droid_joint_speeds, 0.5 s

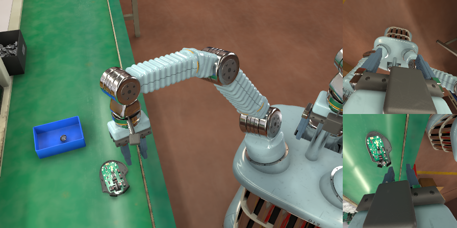R joints 6 18 -9 55 -7 99 103, 506 -406 92, 9 15 -98, -87 50 0, 34. L joints -73 19 -26 63 -6 115 45, 313 -3 212, 0 0 -100, 0 -100 0, 94. Torso joints 240. Camera 913 -32 833, -58 -37 -73, -53 85 -1

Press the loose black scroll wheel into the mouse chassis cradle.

done
